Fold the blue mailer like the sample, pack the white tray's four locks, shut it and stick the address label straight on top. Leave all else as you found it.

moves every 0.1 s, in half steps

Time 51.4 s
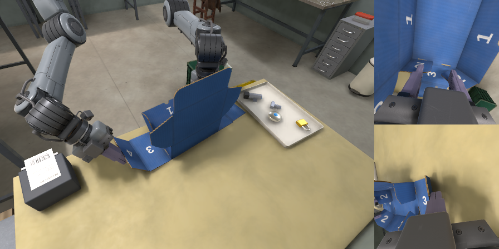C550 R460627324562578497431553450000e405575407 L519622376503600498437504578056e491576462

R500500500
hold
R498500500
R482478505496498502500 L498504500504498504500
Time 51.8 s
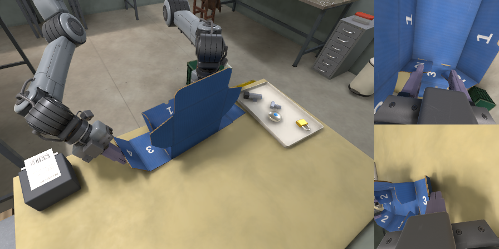C550 R460627323562578497431553450000e405575407 L519622376503600498437503578056e491576462

R461452511488494501509 L498504500506494504500
R464454525470484504500 L498506498506490506500
R480470545453472506513 L496506496508488507500
R492480556445468508500e468548578 L498508498509486509500
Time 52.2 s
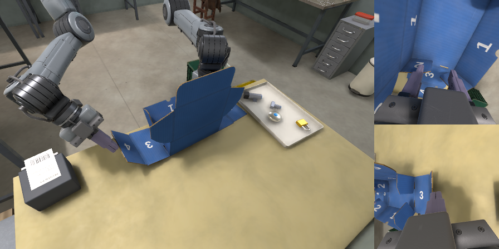C550 R453618329561578487437538432000e408578417 L519621375500600502432498573055e491574459

R498478556441468507518e424560576 L498508500509486509500
R501478560441466507500e406558579 L496508498508488507500
R507480565443464508507e409546583 L496508498506490506500
R515484567449462514500e420530570 L498506500504494504500
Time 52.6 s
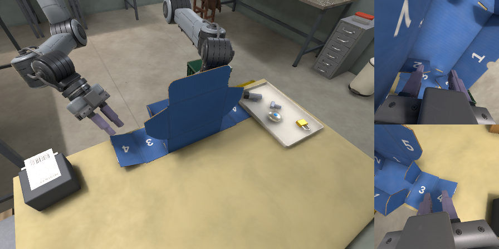C550 R453613342561572468456498410025e390590434 L518621374495600506426492567055e492571455

R519490568458460525508
R525496570465460533500
R531500571469460540507
R534504573470460544500
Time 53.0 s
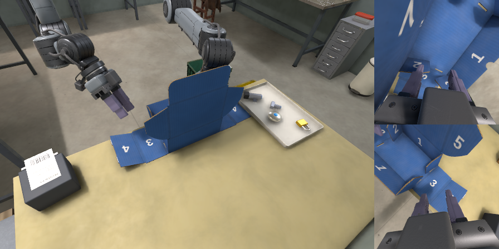C550 R458611355555576465485468407039e375593438 L518621374494600507425491566055e492570455

R536504573472460546504
R543512568476460544500
R553522560485460543500
R568532553495460544500
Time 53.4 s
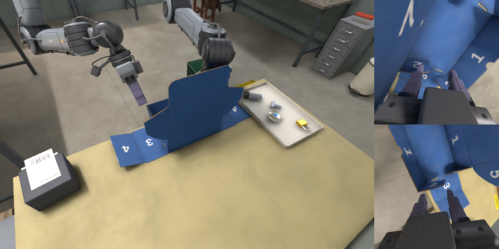C550 R468614372536586464532452418044e371590424 L518621374494600507425491566055e492570455

R580538548501462544500 L500508502502500502500
R560542525504476528500
R528544498503492510494
R507544487
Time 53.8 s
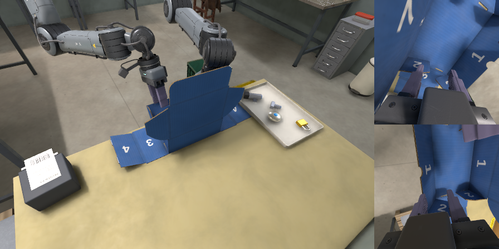C550 R481623377522593470556463426045e387587419 L519621374495600507425491566056e492570455

R507540489500500498479
R509532491
R509514491500500498474
R507502492504502502500
